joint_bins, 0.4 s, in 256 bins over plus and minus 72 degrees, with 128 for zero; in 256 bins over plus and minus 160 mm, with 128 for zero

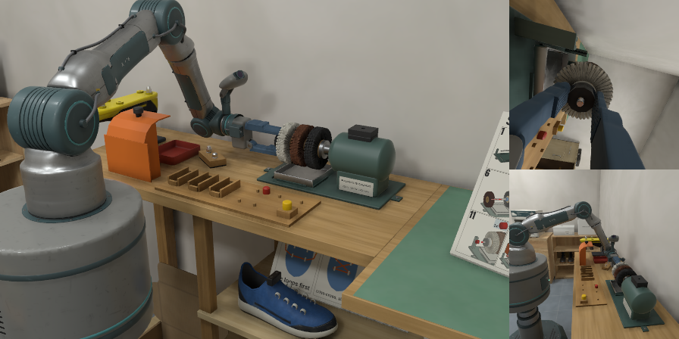R joints -18 65 86 -80 96 -116, 636 -60 107, 12 -99 0, -5 0 100, 40. Torso joints 161. Base. Camera -480 -954 569, 70 62 -37, 65 -76 -3

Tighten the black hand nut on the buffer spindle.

128 127 130 128 128 154 99 128 128 128 128
